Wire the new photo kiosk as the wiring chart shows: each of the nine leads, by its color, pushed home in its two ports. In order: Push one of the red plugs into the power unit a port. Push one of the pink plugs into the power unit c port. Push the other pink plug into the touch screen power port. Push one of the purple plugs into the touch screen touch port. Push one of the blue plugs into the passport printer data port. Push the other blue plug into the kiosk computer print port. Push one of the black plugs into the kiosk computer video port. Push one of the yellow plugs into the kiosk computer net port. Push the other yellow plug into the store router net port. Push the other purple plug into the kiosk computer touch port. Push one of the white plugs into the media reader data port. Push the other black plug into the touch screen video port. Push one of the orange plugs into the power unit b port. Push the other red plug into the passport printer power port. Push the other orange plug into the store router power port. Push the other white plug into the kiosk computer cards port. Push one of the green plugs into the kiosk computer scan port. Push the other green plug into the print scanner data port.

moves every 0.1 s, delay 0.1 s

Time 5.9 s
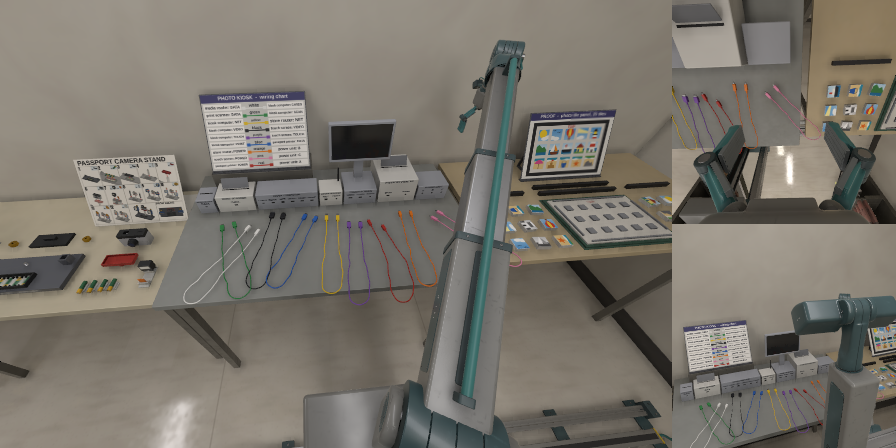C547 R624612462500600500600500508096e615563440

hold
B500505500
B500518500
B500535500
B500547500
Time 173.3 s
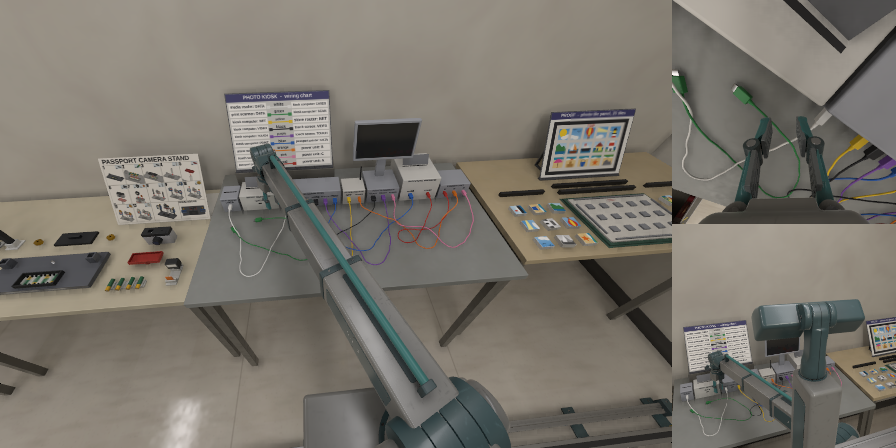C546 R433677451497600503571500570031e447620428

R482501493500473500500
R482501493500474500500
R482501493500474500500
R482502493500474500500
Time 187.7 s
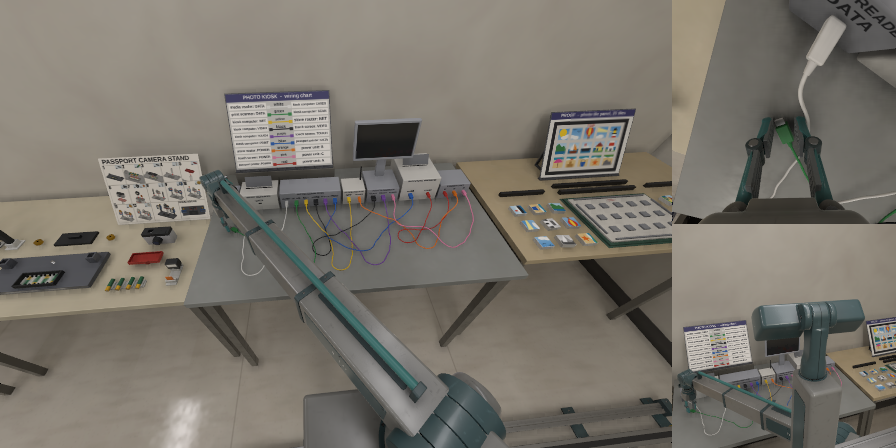C546 R393692434498600503580500560027e410634413

hold
R502500497
hold
hold
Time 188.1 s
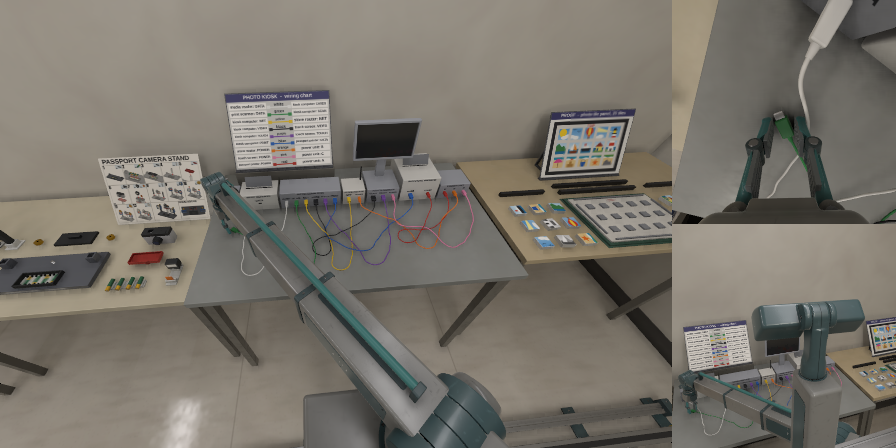C546 R394693431498600503580500560027e411634410

hold
hold
hold
R501500500498493499500
R501500500497486497500
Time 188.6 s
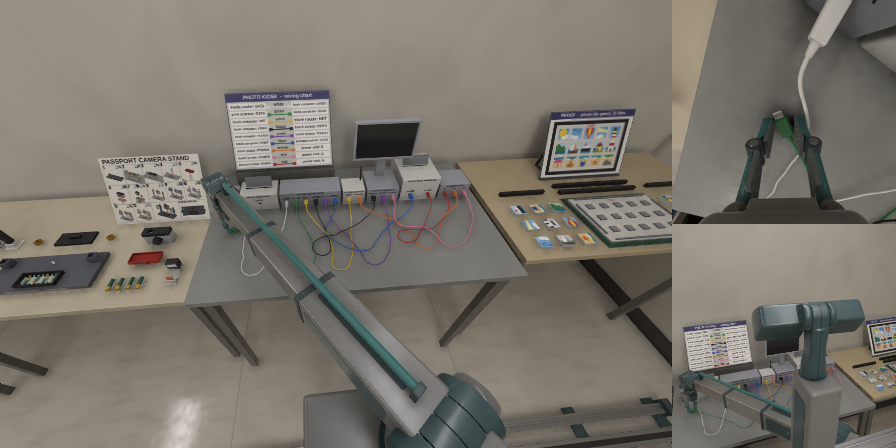C546 R394692431498600503580500560027e412634410

R502500500496480496500
R502499500496479496500
R502499499497483497500
R501499500498490498500
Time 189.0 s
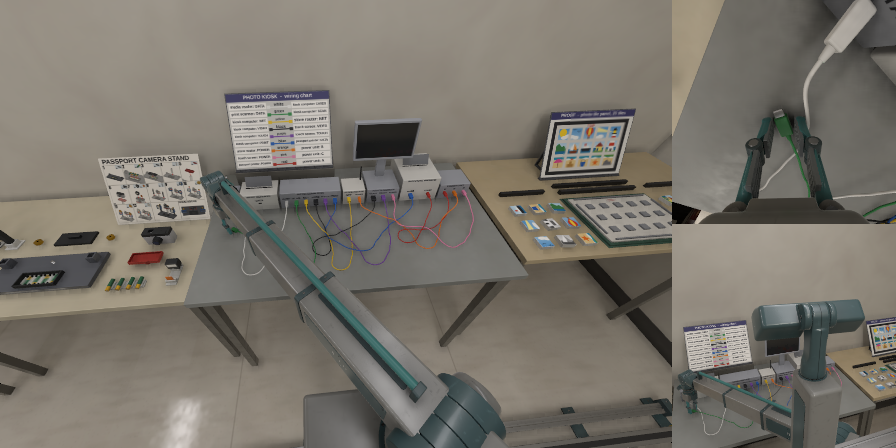C546 R395692431501600499569500572027e410634412

hold
R500500500499499499473
hold
R500500500500500500500
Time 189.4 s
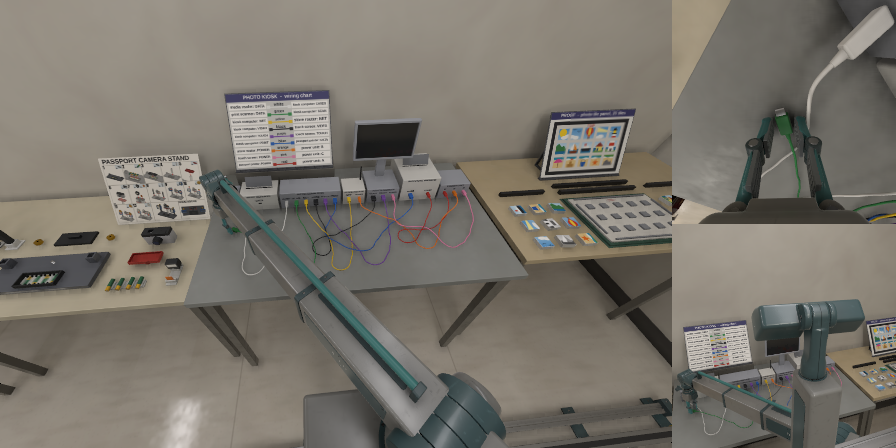C546 R395692431503600498563500578027e410634413

hold
hold
hold
R500499500
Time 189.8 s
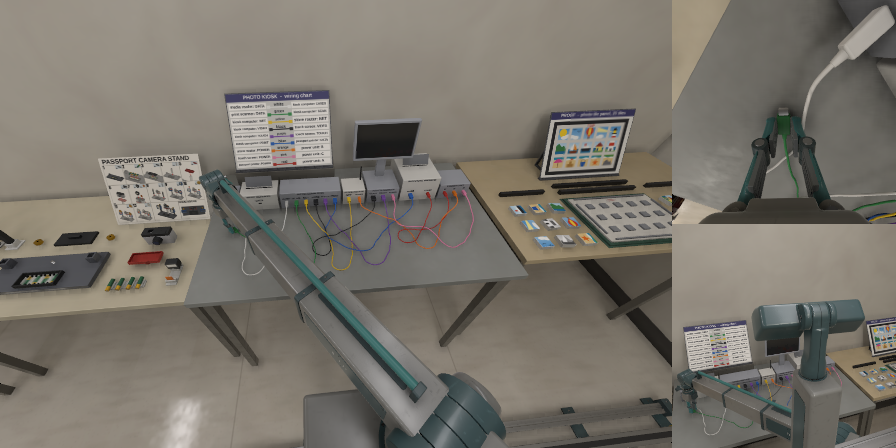C546 R395692431503600498563500578016e409634413

R500490500
R500480500500501500500
R501470501500507500500
R502465502501514501500
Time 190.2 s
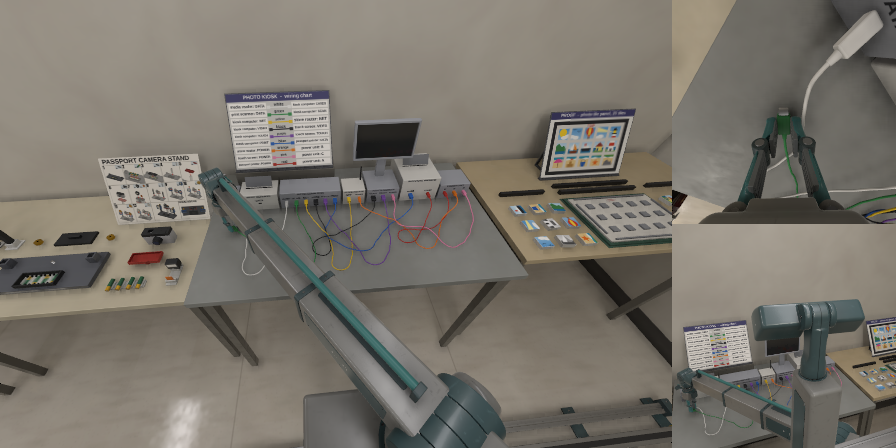C546 R395689431503600498563500578016e410632413

R509468508501520501500
R516474515502524502500
R523483522502525501500
R527490526502525501500
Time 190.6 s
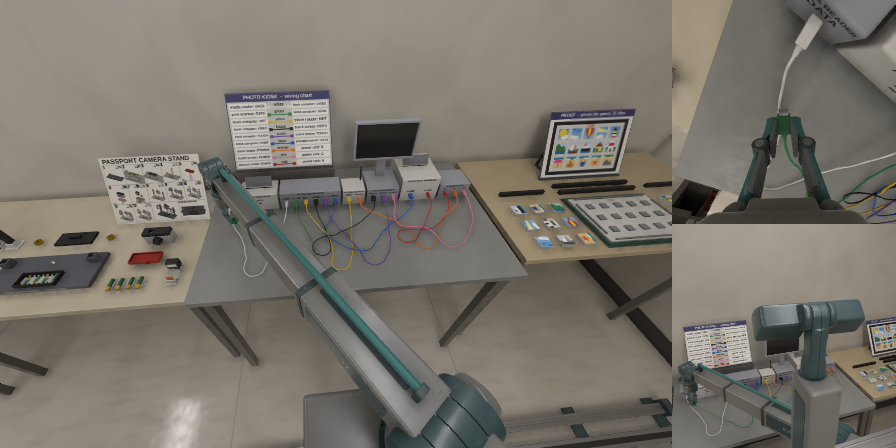C546 R398680434501600499577500563016e412623414

R529495527502525501500
R530498528502526501500
R530499528502526501500
R531501529502526501500
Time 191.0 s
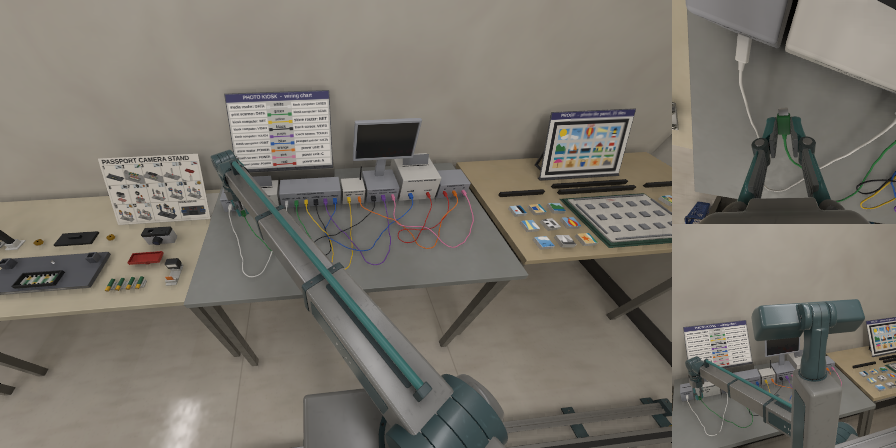C546 R407678442500600500591500540016e420621420

R529504528503525501500
R527508527503524500500
R519514523502518500500
R512518518
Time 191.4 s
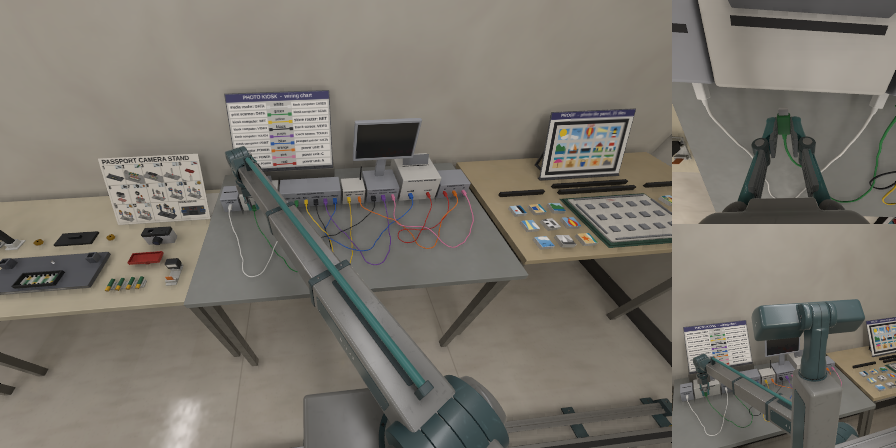C546 R415679450500600503599500515016e429622427

R506516511
R502510506
hold
hold
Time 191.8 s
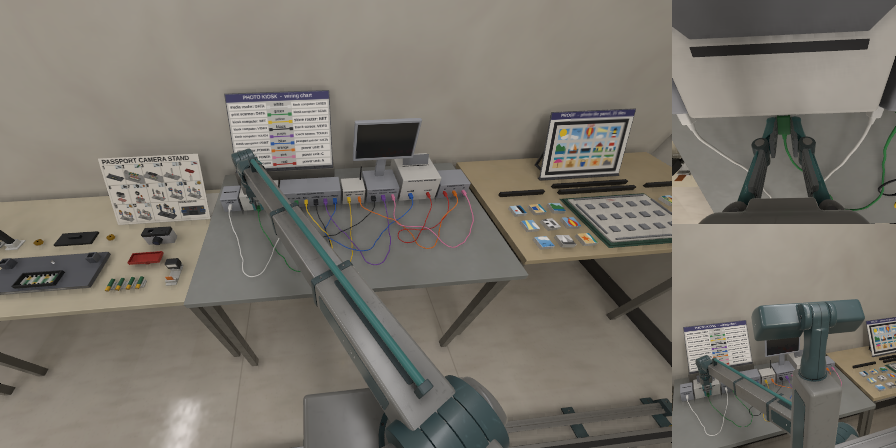C546 R418684454500600503600500509016e431626430

R500501500
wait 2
R500500501
R500500504
R499500506
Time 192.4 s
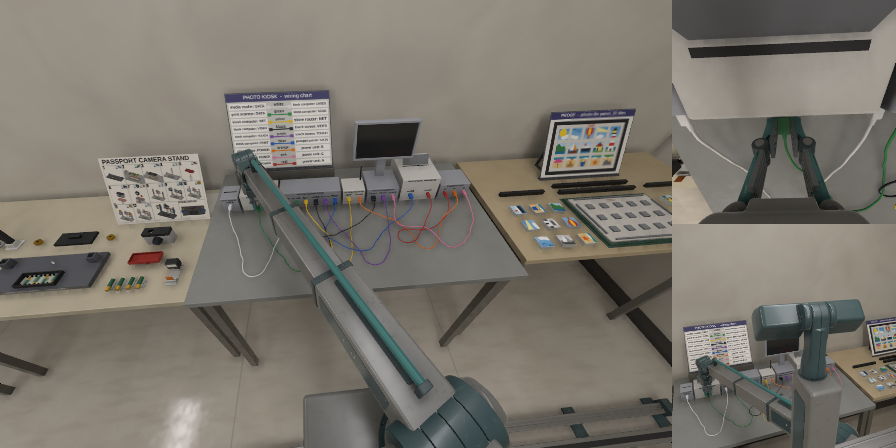C546 R418684454500600504600500509016e431626430

R499500507
R499500508
R499500508
R499500508
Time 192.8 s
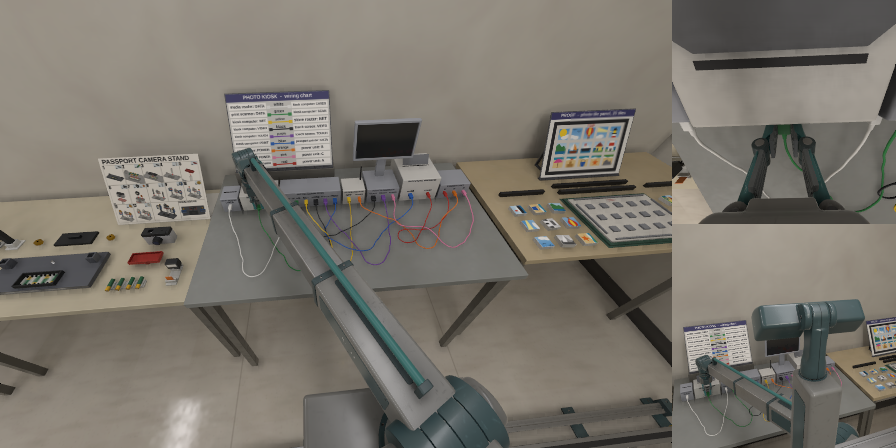C546 R417684456500600504600500509016e431626432

R499499509
R499500509
R499500511
R499500512
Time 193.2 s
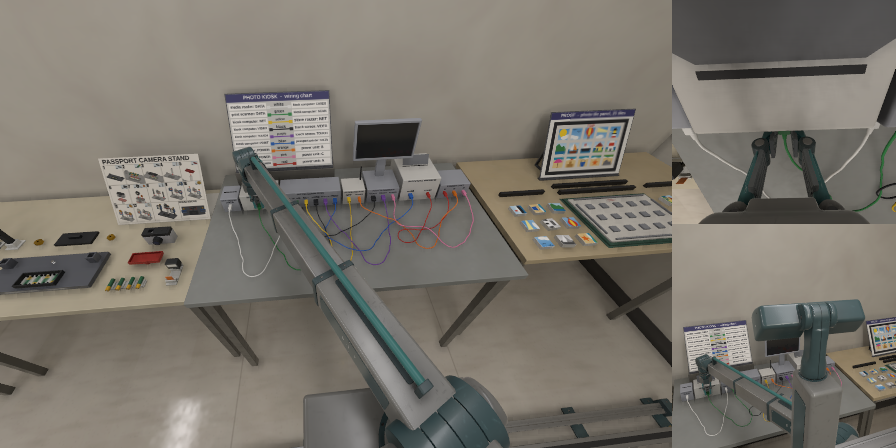C546 R417684458500600502600500509016e430626435

R499500513
R499500513
R500501501500500500500
R500500500502500500500
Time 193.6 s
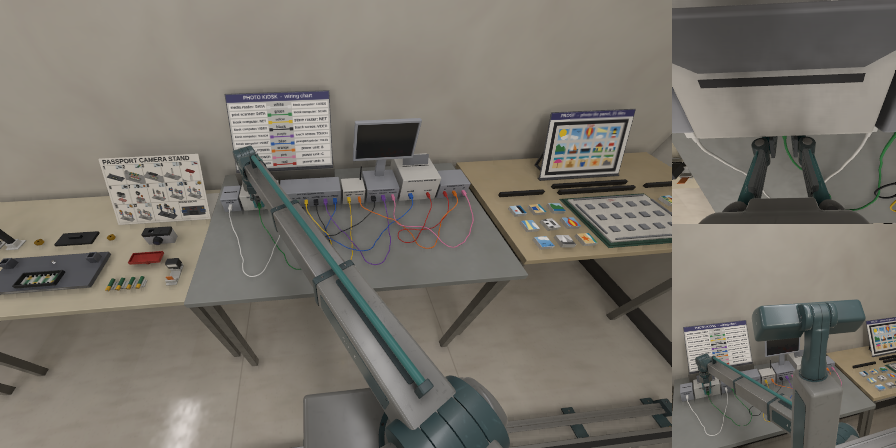C546 R417684459500600501600499509016e430626437

hold
hold
hold
hold
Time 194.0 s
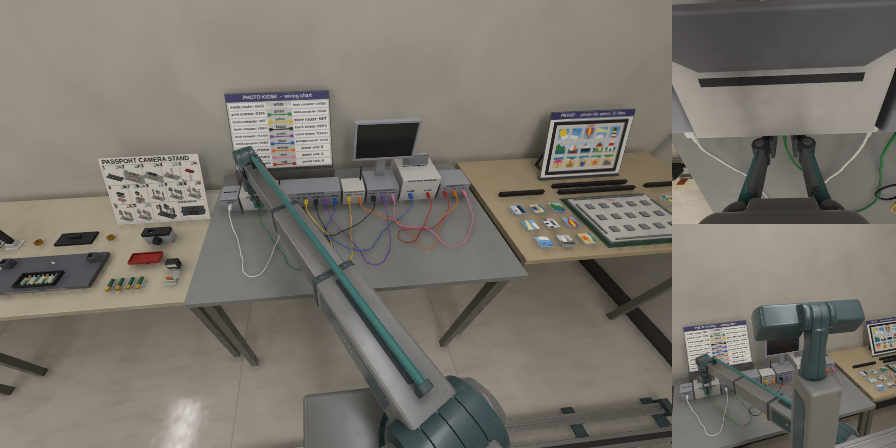C546 R417684458500600503600500509016e430626436

hold
R501500499
R501500498501500501500
R501500497
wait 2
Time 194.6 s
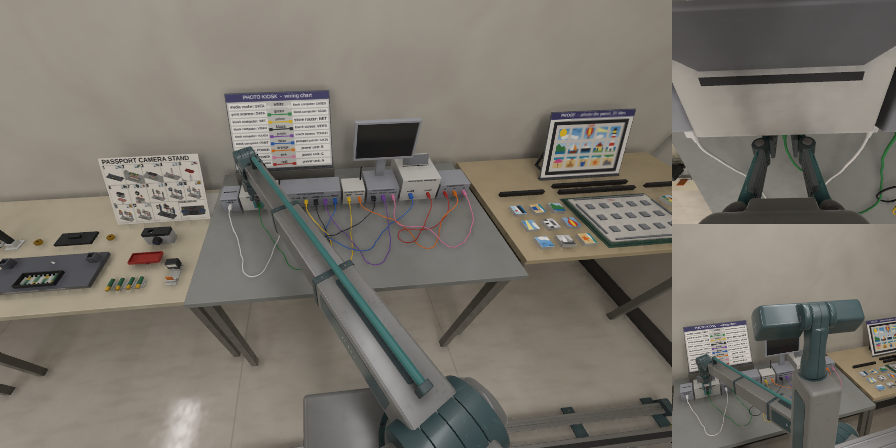C546 R417684458499600504600500509016e431626435

R500500500500500500500
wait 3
R500500500500500500515
R500500500500500500510
hold
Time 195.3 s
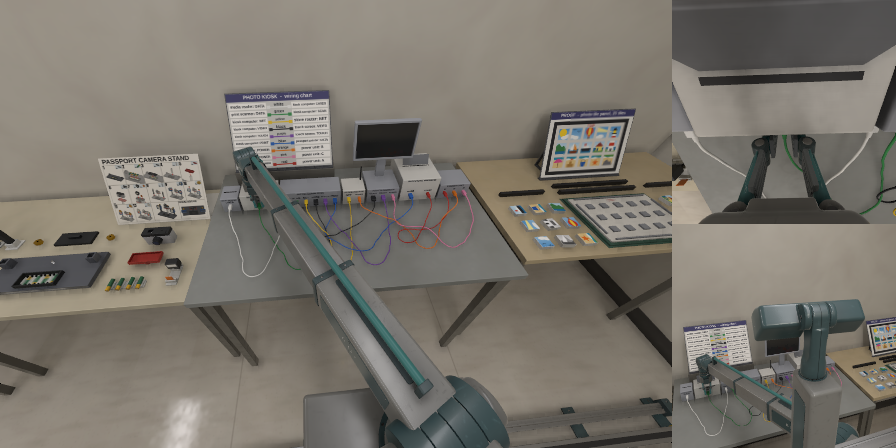C546 R417684458499600504600500509016e431626435

hold
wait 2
R500499499
R500493496
R501484491499500500540
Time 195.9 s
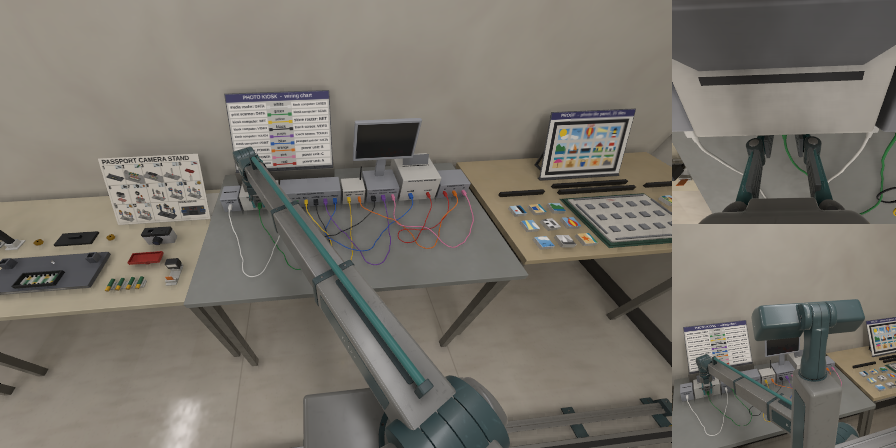C546 R417684458499600504600500509026e431626435

R502471482499500500540
R502460473500500500540
R503452464500500500540
R504450457500500499540
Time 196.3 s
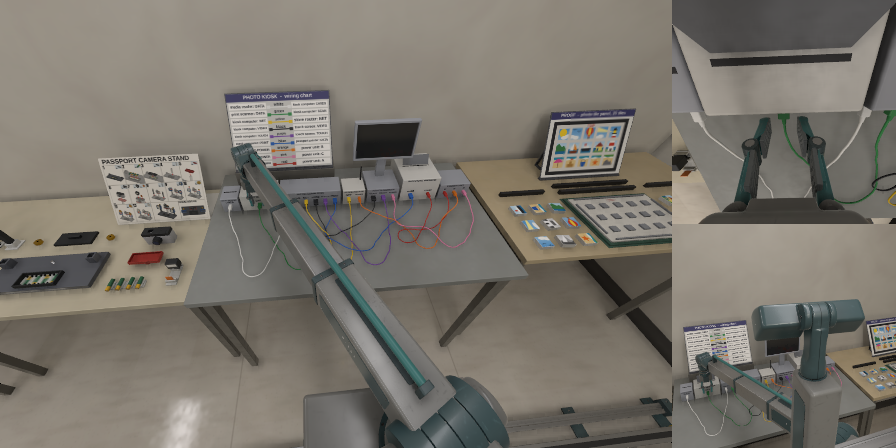C546 R418677454499600503600500509039e431620431

R505450454500500499540
R505451452500500500530
R505452452
R504454453
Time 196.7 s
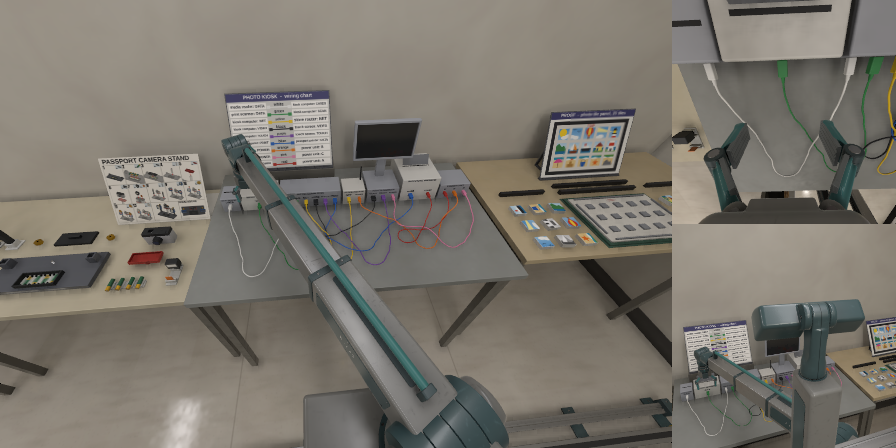C546 R419662441500600504600500509093e433607418

R504460460
R503469469
R502480480
hold
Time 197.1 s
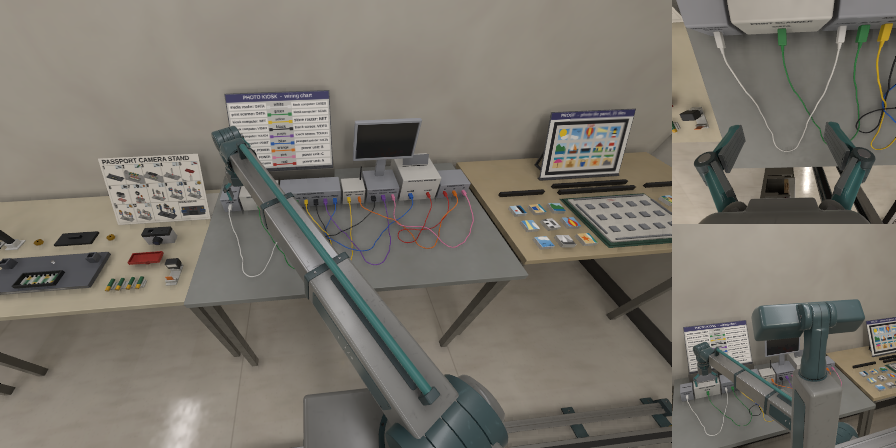C546 R420649428499600504600500509096e435595405

hold
hold
hold
hold
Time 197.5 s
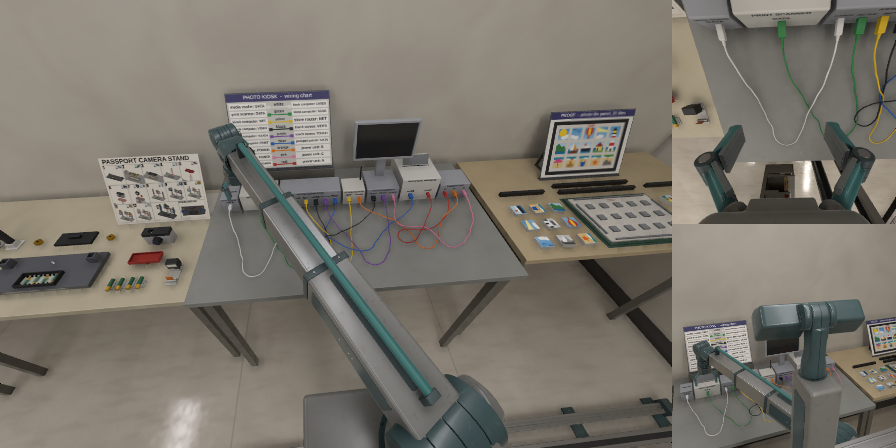C546 R420646425499600504600500509096e435593403

hold
hold
hold
hold
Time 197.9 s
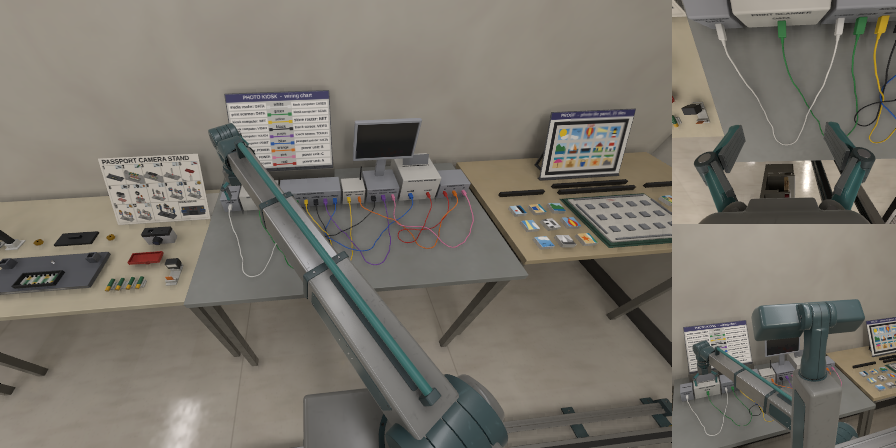C546 R420646425499600504600500509096e435593403

hold
hold
hold
hold
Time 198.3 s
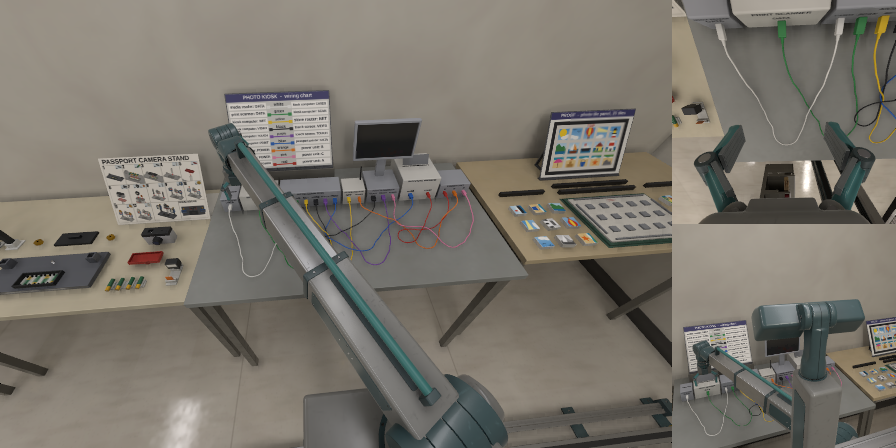C546 R420646425499600504600500509096e435593403

done
